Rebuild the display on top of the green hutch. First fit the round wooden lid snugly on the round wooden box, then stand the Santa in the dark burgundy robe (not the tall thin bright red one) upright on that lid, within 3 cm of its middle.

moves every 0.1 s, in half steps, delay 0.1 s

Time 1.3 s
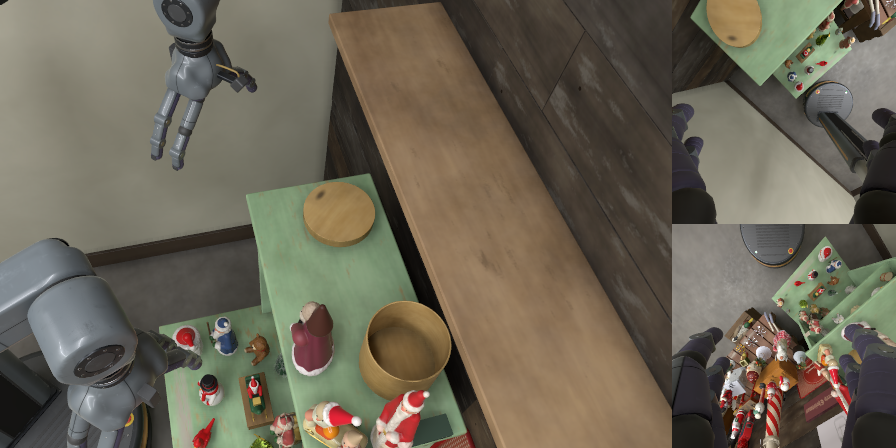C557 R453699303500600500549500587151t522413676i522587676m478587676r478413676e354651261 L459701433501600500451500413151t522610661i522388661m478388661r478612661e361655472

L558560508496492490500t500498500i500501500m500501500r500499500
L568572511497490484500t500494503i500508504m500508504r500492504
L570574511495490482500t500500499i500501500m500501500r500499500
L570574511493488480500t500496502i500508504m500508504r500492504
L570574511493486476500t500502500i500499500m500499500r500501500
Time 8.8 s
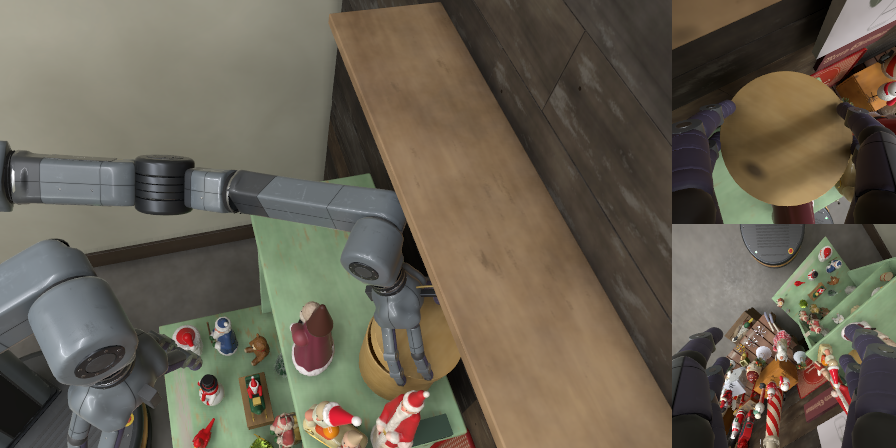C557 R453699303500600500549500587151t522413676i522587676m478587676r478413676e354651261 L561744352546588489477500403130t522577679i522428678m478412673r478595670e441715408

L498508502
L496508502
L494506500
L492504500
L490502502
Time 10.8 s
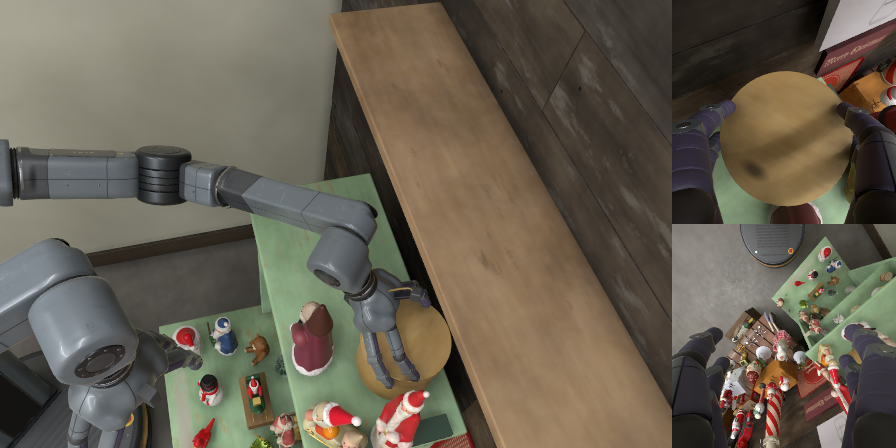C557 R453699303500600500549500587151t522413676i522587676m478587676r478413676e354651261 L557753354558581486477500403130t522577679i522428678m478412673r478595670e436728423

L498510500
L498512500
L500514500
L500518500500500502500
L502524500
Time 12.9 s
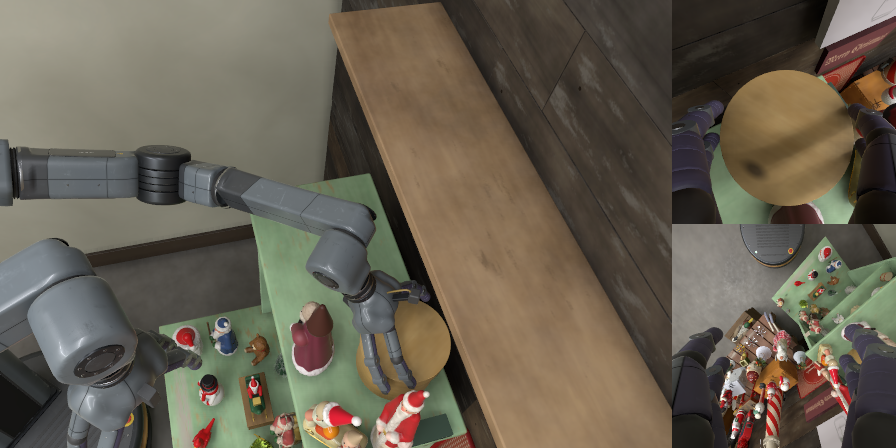C557 R453699303500600500549500587151t522413676i522587676m478587676r478413676e354651261 L557754354558580486477500403151t522600668i522401669m478398667r478612661e435728423

Lt500500501i500500499r500498500
Lr500495502
L498496500t500497501r500494503
L496482502500498498500m500501500r500493504
L492460504500496496500r500493504
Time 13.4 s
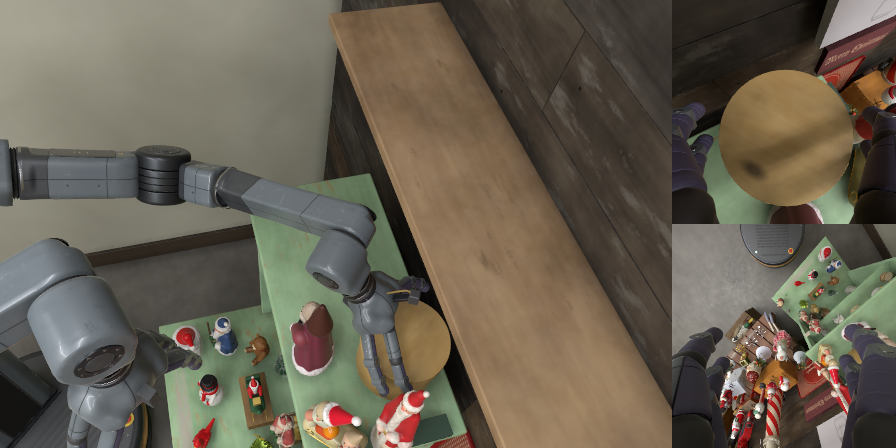C557 R453699303500600500549500587151t522413676i522587676m478587676r478413676e354651261 L557753354558580487477500403151t522603666i522396666m478396666r478609662e435728424

L474440505500490494500
L450428508500486492500
L426434509501482486500r500499501
L410452507501480482500t500499501i500502502m500501501r500498501
L400482502499482480500t500491507i500511508m500509507r500490507
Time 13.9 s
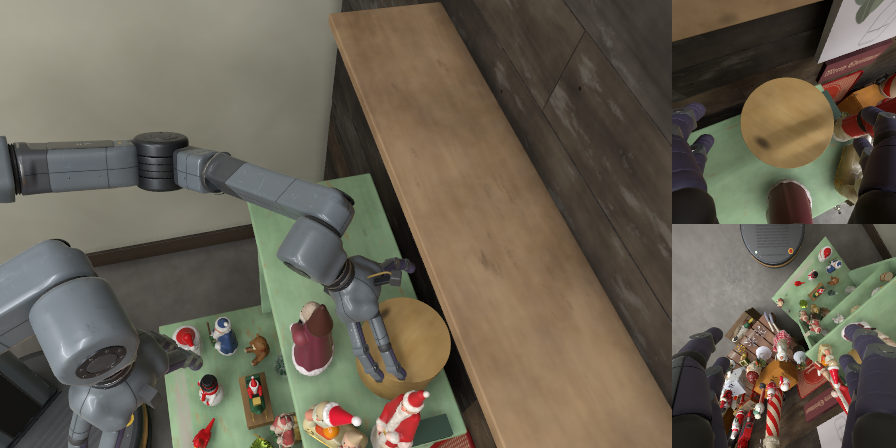C557 R453699303500600500549500587151t522413676i522587676m478587676r478413676e354651261 L544737356567574494489502401151t522602666i522397666m478397666r478603666e432726435

L396508500499484476500t500489508i500512508m500510508r500489508
L398534500501488476500t500489507i500513508m500512507r500489507
L404552498499492476500t500491504i500514504m500514505r500488505
L410562499499494476500t500493502i500513502m500514503r500488503
L412568497501496478500t500494501i500512501r500491502
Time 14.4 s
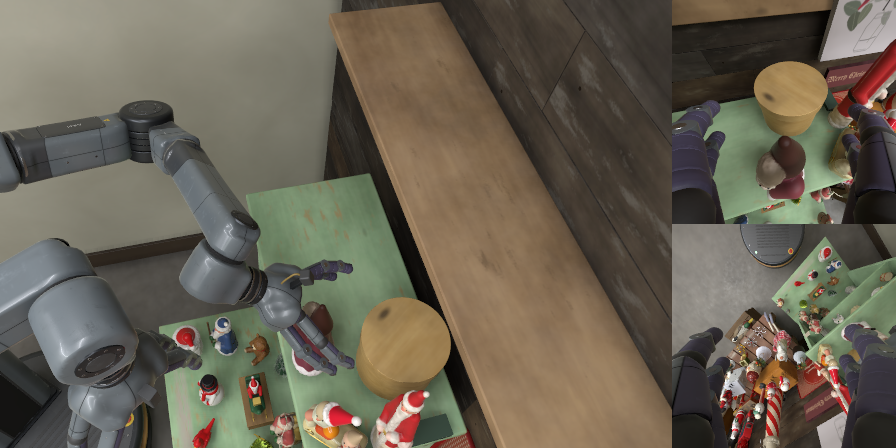C557 R453699303500600500549500587151t522413676i522587676m478587676r478413676e354651261 L520741356582558501501501400151t522589675i522412675m478411675r478590674e423726450

L420568497501498482500t500495500i500505500m500506500r500494500
L432566497501498486500t500495500i500504500m500505500r500495500
L452548496500500490500t500492500m500504500r500495500e494490510
L474528497500500494500t500497500m500503500r500496500e504470508
L486516499t500498500e510462500
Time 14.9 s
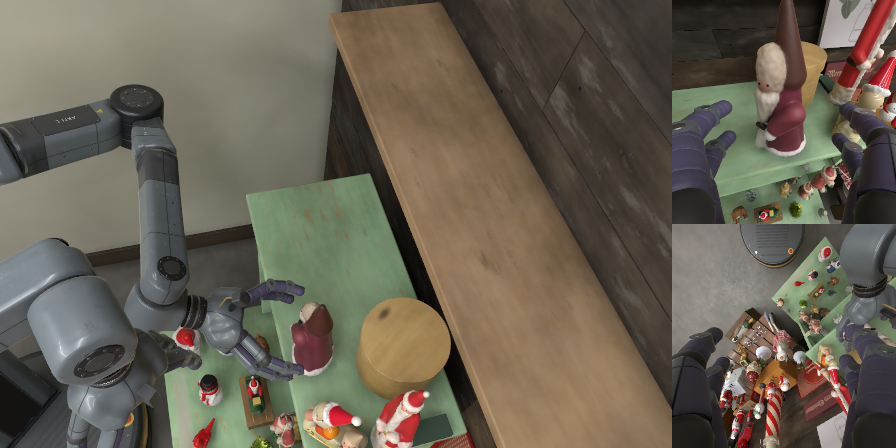C557 R453699303500600500549500587151t522413676i522587676m478587676r478413676e354651261 L500758355590543503503500400132t522577676i522425676m478424676r478577676e418723458

L488516500500500500500t500501500i500503500m500503500r500497500e510462500
L492508502t500494501i500512502m500511502r500489502e506472498
L496502502500500500500t500499500i500501500m500501500r500498500
Lt500499500i500496500m500497500r500503500
Lt500501499m500494499
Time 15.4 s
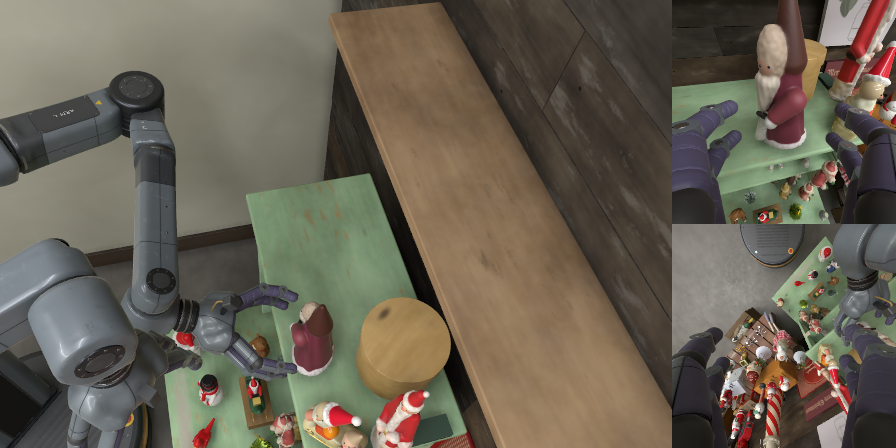C557 R453699303500600500549500587151t522413676i522587676m478587676r478413676e354651261 L498760356591542503503500400122t522574677i522432677m478431677r478569677e419717458

Lt500498499i500501499m500501499r500499499
L512506500t500494500m500504500e504492496
L528514499t500493500i500504500m500504500r500496500e508490494
L542518500i500505500m500505500r500495500e512484488
L546522500500500498500t500498500e514480489
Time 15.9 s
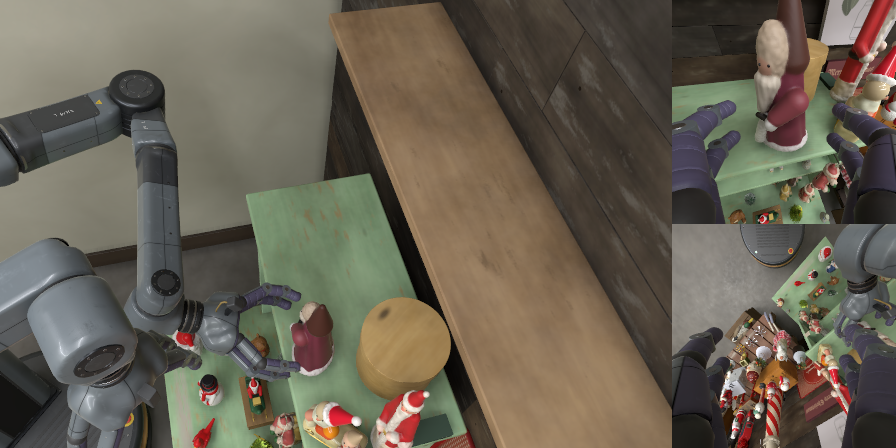C557 R453699303500600500549500587151t522413676i522587676m478587676r478413676e354651261 L502762356591542503503500400119t522568676i522430676m478430676r478570676e421715456

L542518502t500499500e512480490
L532516501t500502500r500498500e510484492
L518506501t500495501i500511501m500511501r500489501
L504502500t500499500i500502500m500502500r500498500
Lt500499500i500498500m500498500r500502500
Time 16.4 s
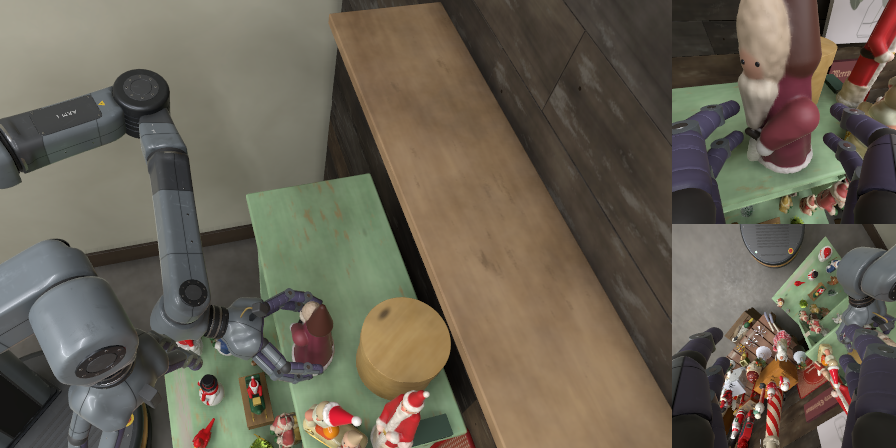C557 R453699303500600500549500587151t522413676i522587676m478587676r478413676e354651261 L511766356591541503503500400107t522565677i522438676m478439676r478561676e423712454

Lt500500499i500501499m500501499r500499499
Lt500490500i500511500m500511500r500489500
Lt500487500r500488500
Lt500488500i500512500m500512500r500488500
Li500512500m500512500r500488500
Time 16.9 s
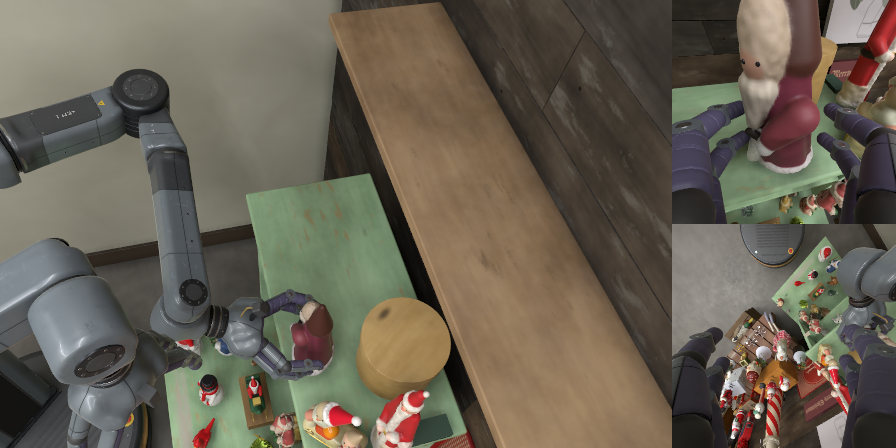C557 R453699303500600500549500587151t522413676i522587676m478587676r478413676e354651261 L511766356591541503503500400089t522555676i522446676m478446676r478553676e423712454

Lt500496500i500512500m500499500r500488500
Lt500495500i500512500r500494500
Lt500489500i500512500r500501500
Lt500488500i500500499
Lt500488500
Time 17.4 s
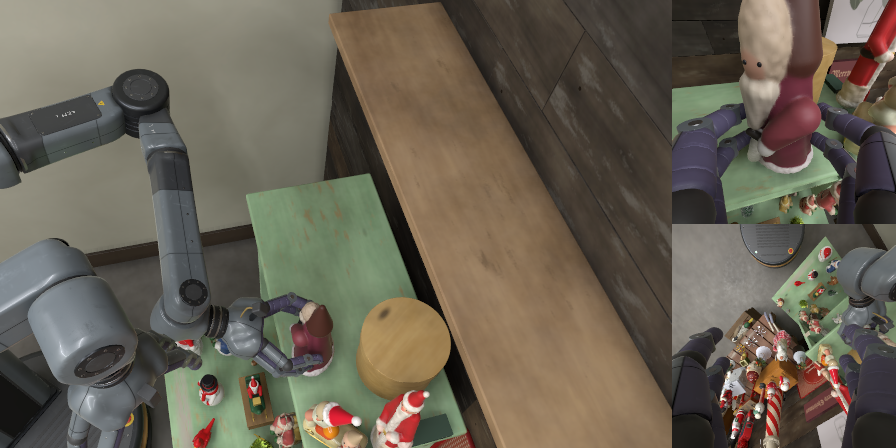C557 R453699303500600500549500587151t522413676i522587676m478587676r478413676e354651261 L511766356591541503503500400064t522543676i522460677m478447676r478547676e423712454

Lt500499500i500504499m500502500r500497500
Lt500493498i500520497m500515499r500485498
Lt500486496i500532492m500528496r500473495
Lt500479494i500536489m500531494r500468492
Li500534490m500528495r500467492
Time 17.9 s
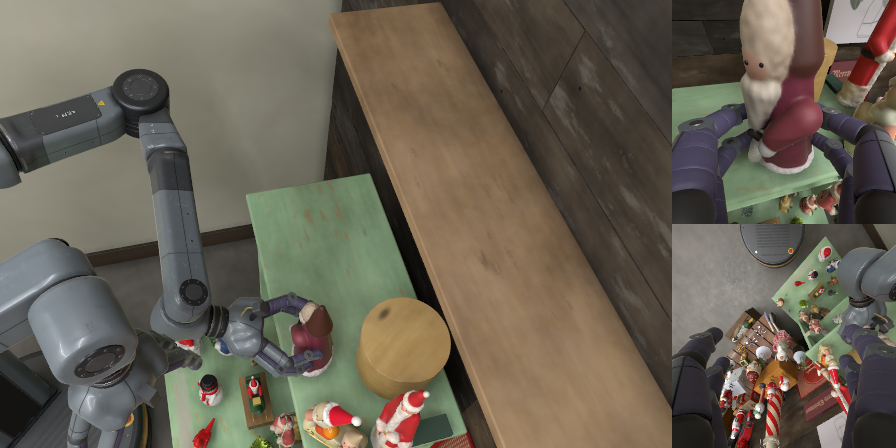C557 R453699303500600500549500587151t522413676i522587676m478587676r478413676e354651261 L511766356591541503503500400058t522539676i522461676m478452676r478546676e423712454

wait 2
L498488500
L500474500
L500464500
L498466500
L498476500
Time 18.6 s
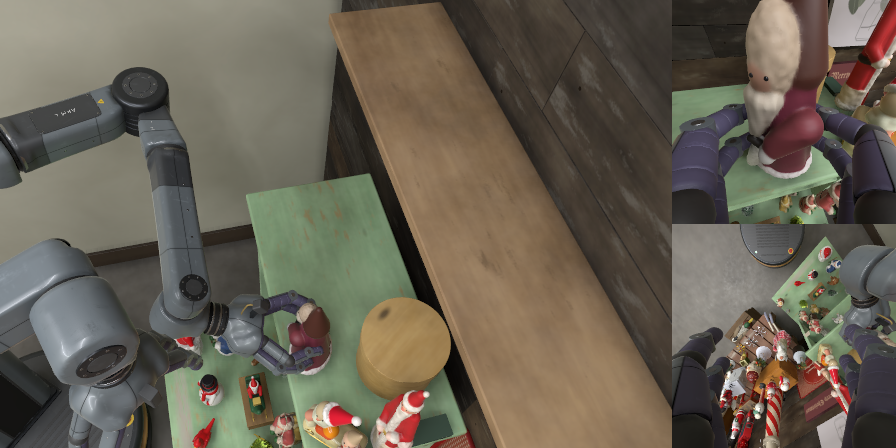C557 R453699303500600500549500587151t522413676i522587676m478587676r478413676e354651261 L511762356591541503503500400053t522536675i522463675m478455676r478543675e422711455

hold
L500496500
hold
hold
hold
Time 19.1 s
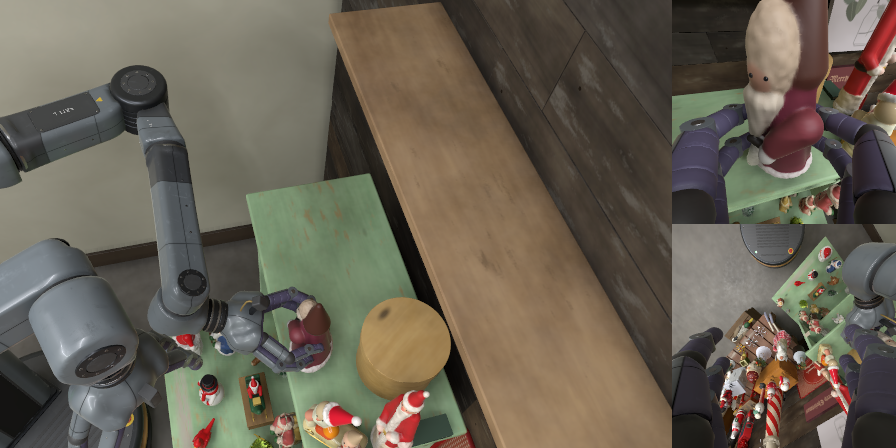C557 R453699303500600500549500587151t522413676i522587676m478587676r478413676e354651261 L511760356591541503503500400053t522536675i522463675m478455676r478543675e422711455

hold
L496496498
hold
L498496500
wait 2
L500476500
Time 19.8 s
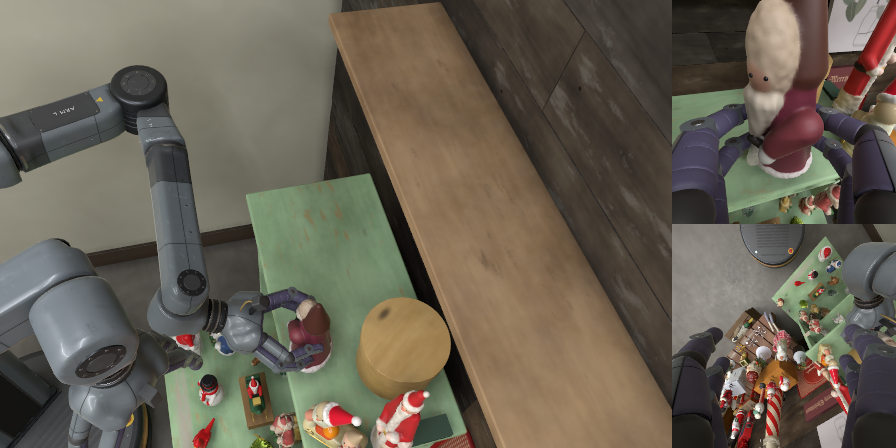C557 R453699303500600500549500587151t522413676i522587676m478587676r478413676e354651261 L511760356591541503503500400053t522536675i522463675m478455676r478543675e422711455

L504452500
L510426500498500500500
L514412503
L524402501
L536404499
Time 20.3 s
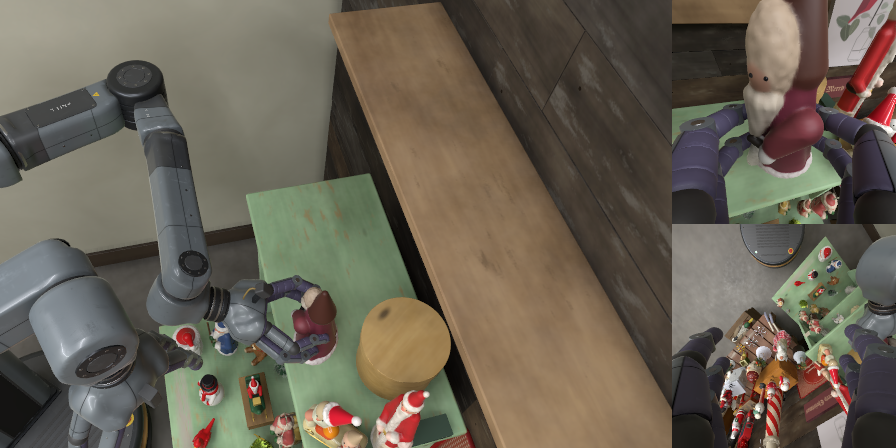C557 R453699303500600500549500587151t522413676i522587676m478587676r478413676e354651261 L514743356591541503503499400053t522536675i522463675m478455676r478543675e422707456

L552414496498500500500
Re500500500 L568428495e517482477
L584446495498500500500
L592462493
L596486492498502500500
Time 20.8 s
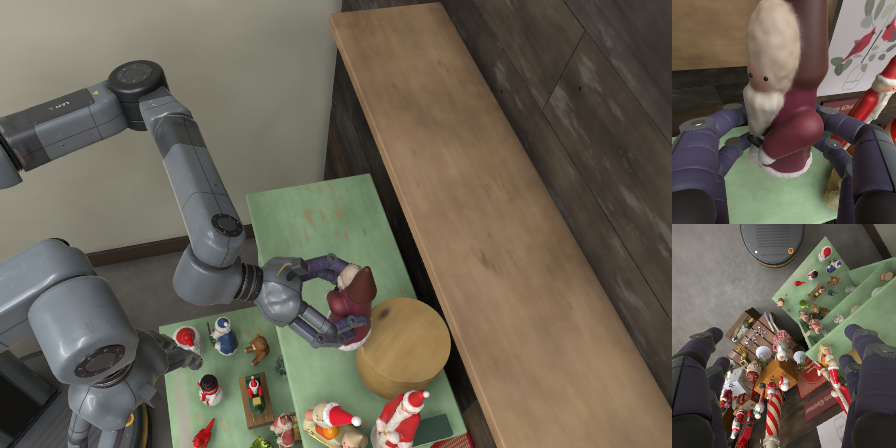C557 R453699303500600500549500587151t522413676i522587676m478587676r478413676e354651261 L533724355591542502504498400053t522536675i522463675m478455676r478543675e427704448

L596500492
L582520493
L560534494
L532538497
L510532498
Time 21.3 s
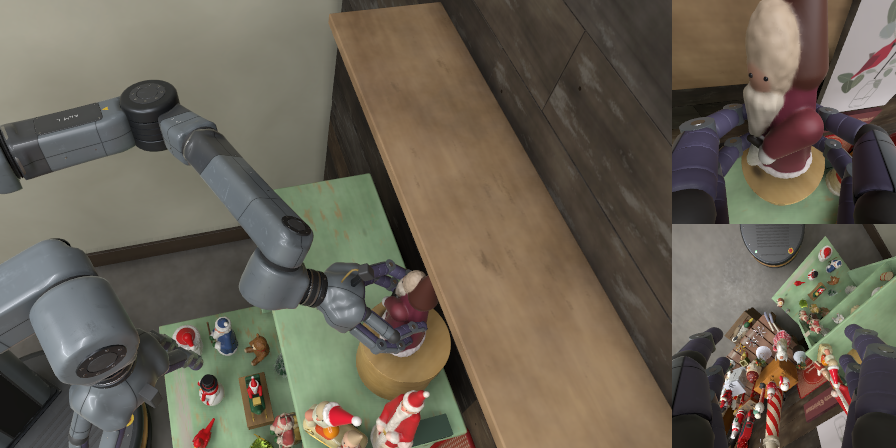C557 R453699303500600500549500587151t522413676i522587676m478587676r478413676e354651261 L555728354591542502503498400053t522536675i522463675m478455676r478543675e433706439

L498526500
L496518500
hold
hold
hold
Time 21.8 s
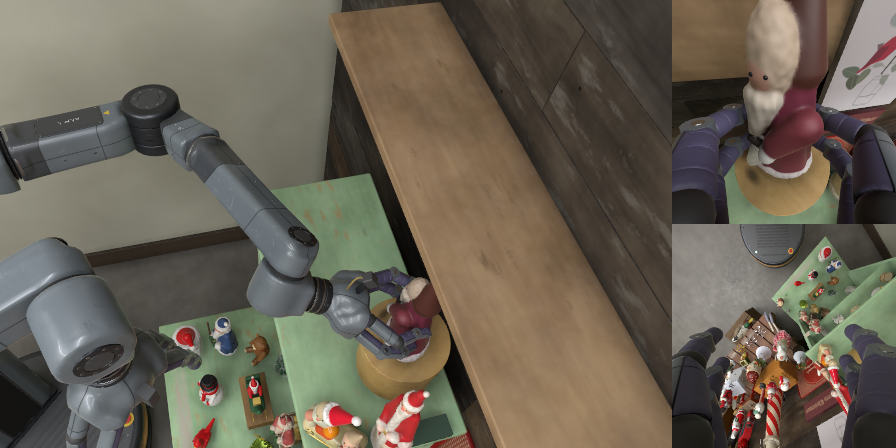C557 R452698303500600500549500587151t522413676i522587676m478587676r478413676e354651261 L555732354591541501503497400053t522536675i522463675m478455676r478544675e433707439

hold
L500500500500500500500
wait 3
L498498500
hold
hold
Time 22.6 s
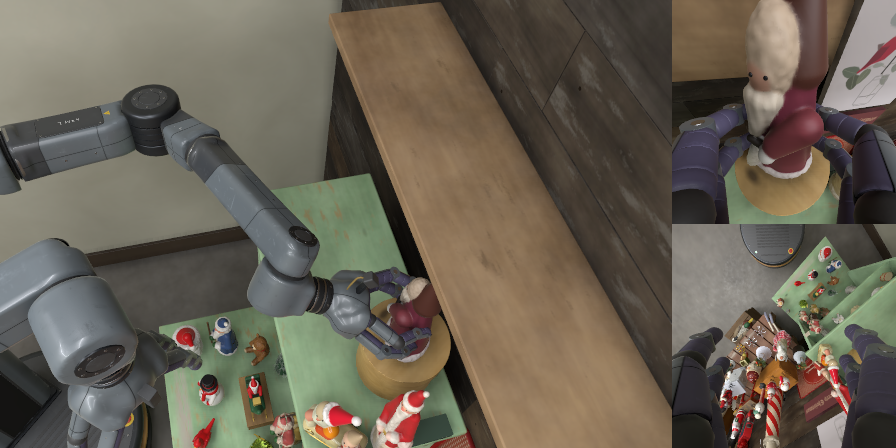C557 R453699303500600500549500587151t522413676i522587676m478587676r478413676e354651261 L555732354591542501503497400053t522536675i522463675m478455676r478543675e432707439

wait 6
Lt500491498i500518496m500514498r500483497
Lt500499500i500502500m500501500r500498500
Lt500501500i500499500m500499500r500501500
Lt500502500i500498500m500498500r500502500
Lt500503500i500497500m500497500r500503500
Lt500509500i500491500m500493500r500506500
Lt500518500i500483500m500484500r500514500
Lt500518500i500482500m500485500r500515500
Lt500512500i500488500m500493500r500508500
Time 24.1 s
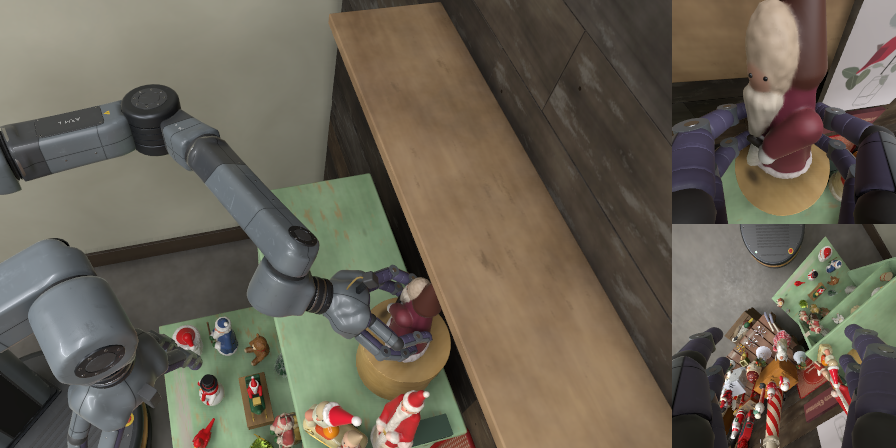C557 R453699303500600500549500587151t522413676i522587676m478587676r478413676e354651261 L555732354591541501503497400084t522552676i522449676m478442676r478555676e432707439

Lm500501500
hold
hold
L492502500t500507500i500493500m500494500r500506500
L474504499500500502500t500516500i500485500m500485499r500514500
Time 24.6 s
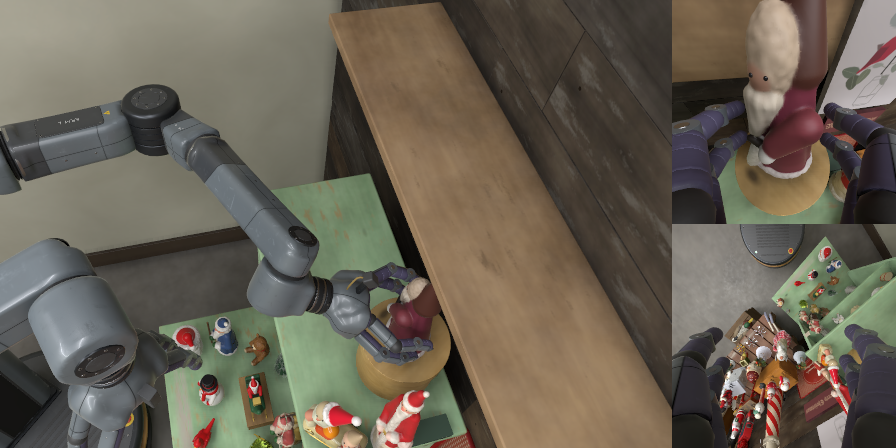C557 R453699303500600500549500587151t522413676i522587676m478587676r478413676e354651261 L555732354591541501503497400100t522560676i522440676m478440676r478561675e432707439

L452502500m500487499
L432494499t500508500m500492500r500508500
L420486499
L412482499
L414484499
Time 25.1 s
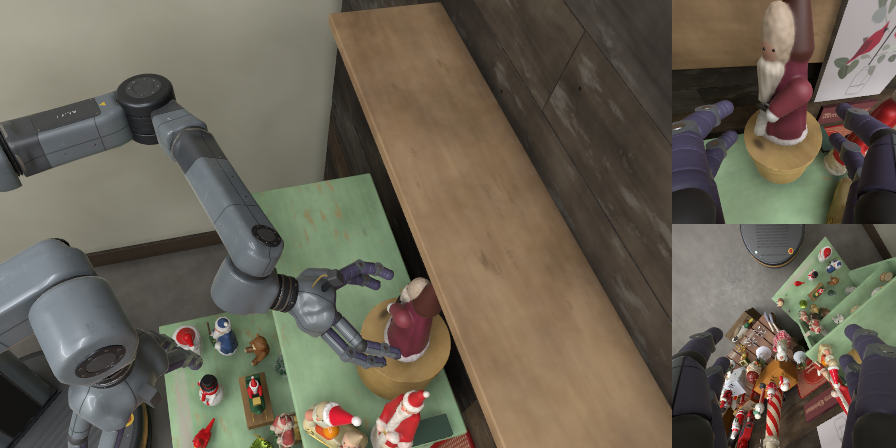C557 R453699303500600500549500587151t522413676i522587676m478587676r478413676e354651261 L536730353591542501502497400130t522575676i522426676m478425676r478574676e428707448

L422486499
L436488500
L452490498
L470494499
L488496500
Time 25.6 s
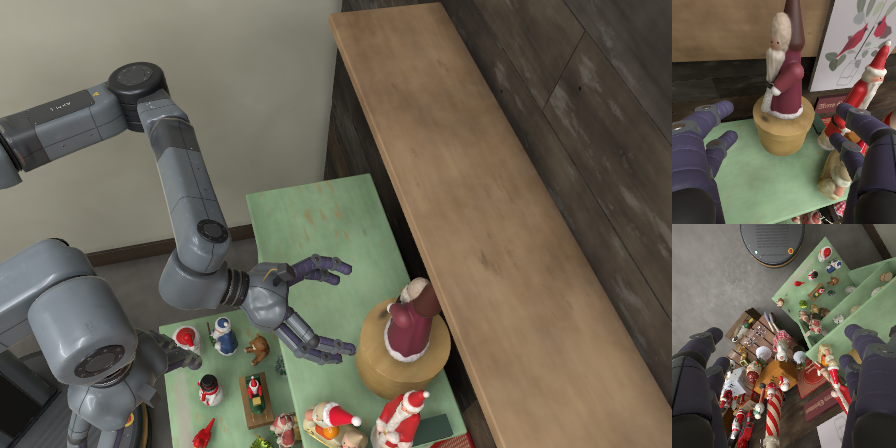C557 R453699303500600500549500587151t522413676i522587676m478587676r478413676e354651261 L520727353591542501502497400130t522575676i522426676m478425676r478575676e424706453

hold
hold
hold
hold
hold
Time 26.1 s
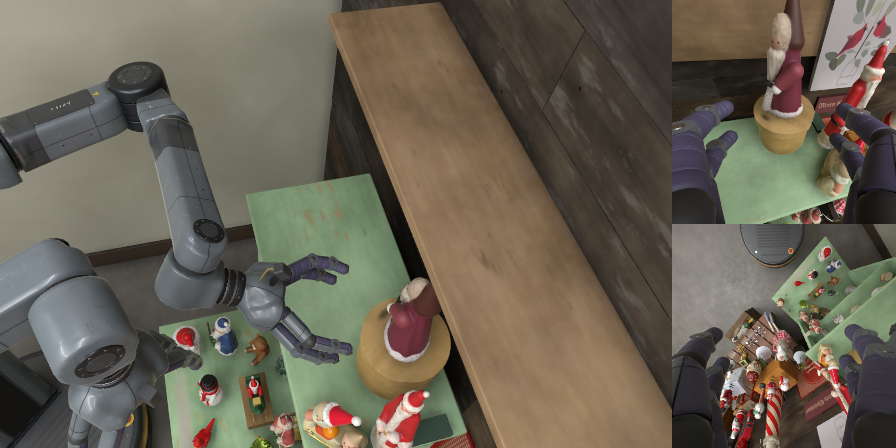C557 R453699303500600500549500587151t522413676i522587676m478587676r478413676e354651261 L520727353591542501503497400130t522575676i522426676m478425676r478575676e424706453

hold
hold
hold
hold
hold
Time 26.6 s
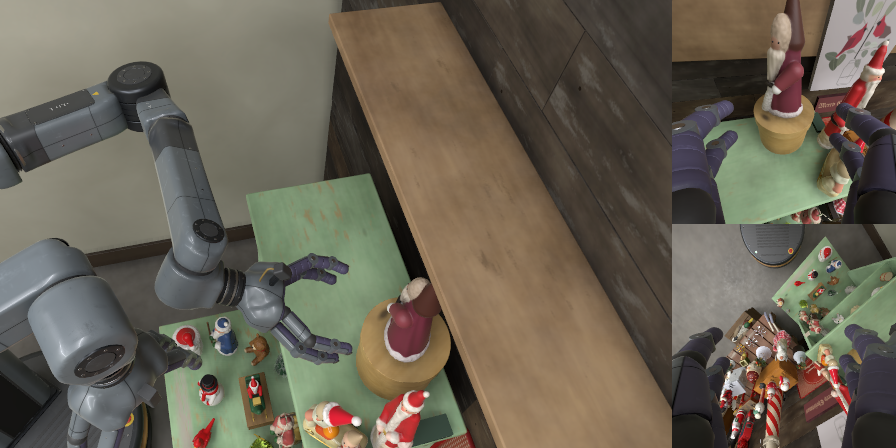C557 R453699303500600500549500587151t522413676i522587676m478587676r478413676e354651261 L520727353591542501503497400130t522575676i522426676m478425676r478575676e424706453

done
